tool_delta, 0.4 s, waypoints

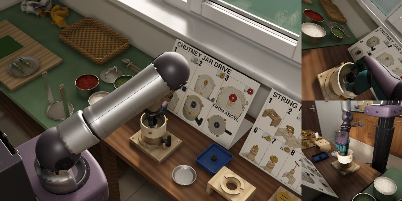R 3 1185 1081, 0 100 -1, 20 1 98, 24, tips 15 20 124, 15 74 126, 7 43 74, -10 40 66, -21 39 59. Base. Camera 1313, 0 71 71, 100 0 0

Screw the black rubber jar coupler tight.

R497498500499500381499t500500500i501501499m500500500r500500500l500500500 B500500500
